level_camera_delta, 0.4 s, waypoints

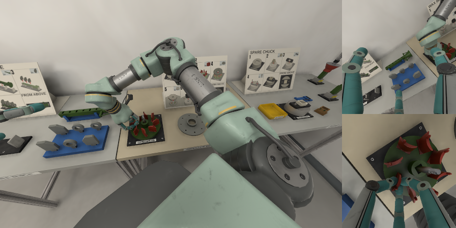R -193 460 374, 23 95 22, 61 4 -79, 4, tips 0 -12 146, 8 5 146, -7 5 145. L -375 169 180, -3 40 92, 100 0 4, 142, tips 0 82 147, 71 -41 147, -71 -41 147. Base. Head -40 46. Camera 518, 0 72 70, 100 0 0

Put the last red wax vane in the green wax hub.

R500491500500500500508t500495500i504502500m495502500 L499500500 B500500500
